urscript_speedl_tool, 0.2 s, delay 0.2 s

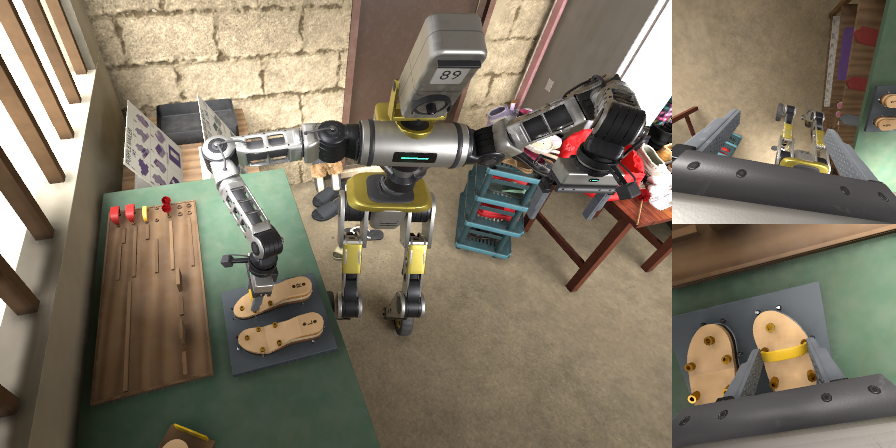R -163 944 616, -23 97 -6, -30 -1 95, 58. L 497 557 591, 0 100 0, -100 0 -4, 110. Base. Camera 1787, 5 72 69, 100 -6 0

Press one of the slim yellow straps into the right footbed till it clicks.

speedl(in_tool([-0.008, 0.010, 0.052, -0.05, 0.01, -0.01]), a=5) # right
rq_move(144) # right
speedl(in_tool([0.000, 0.000, 0.000, 0.00, 0.00, 0.00]), a=5) # left
rq_move(0) # left
set_base([0.000, 0.000, 0.00])
